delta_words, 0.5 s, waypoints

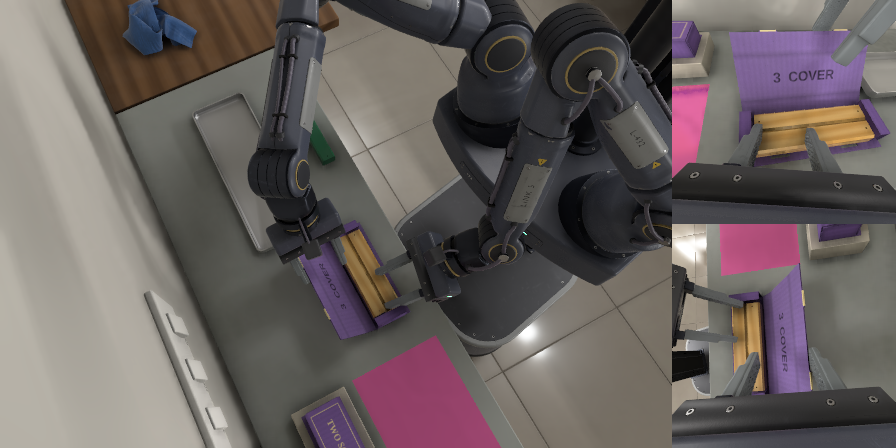R -25 922 276, 25 91 -33, -88 8 -46, 60. L 91 986 256, -75 63 -20, -26 0 97, 52. Base. Camera 1021, 0 93 36, 100 0 0

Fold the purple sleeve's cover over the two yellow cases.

R right 59 up 19 away 30 tipnear 1 tipleft 1 close 1 L right 1 down 6 tipright 1 B500500500
